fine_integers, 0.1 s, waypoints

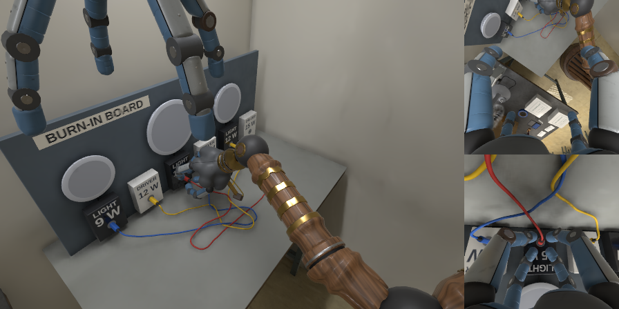R 869 76 65, 72 19 -67, 27 81 53, 33, tips 0 -26 179, 26 0 178, 0 26 179, -26 0 179. L 618 279 501, 0 0 -100, 0 -100 0, 195, tips 0 110 179, 110 0 179, 0 -110 179, -110 0 179. Camera 347 397 616, 57 -55 -60, -68 -73 2
86938,7554,6484,6121,22865,5274,3282,0,-2647,17897,2584,6,17834,-21,2595,17881,-2602,3,17903,61830,27944,50100,31400,16,-34,19540,0,10978,17881,10985,1,17878,0,-10985,17878,-10985,0,17878

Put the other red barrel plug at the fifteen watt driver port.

86249,7251,7977,6157,22819,5248,3392,0,-2649,17859,2691,-6,17846,-35,2696,17894,-2741,-36,17924,61889,27945,50041,31404,21,-25,19540,0,10978,17881,10985,1,17878,0,-10985,17878,-10985,0,17878
